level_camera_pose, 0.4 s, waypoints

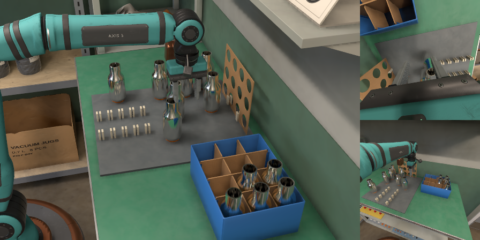R 20 713 1096, 1 100 -1, -97 1 -26, 54. Base. Camera 937, 0 59 81, 100 0 0
R505678524501600499403501474054 B500500500

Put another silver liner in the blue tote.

R494681542500600500403500474054
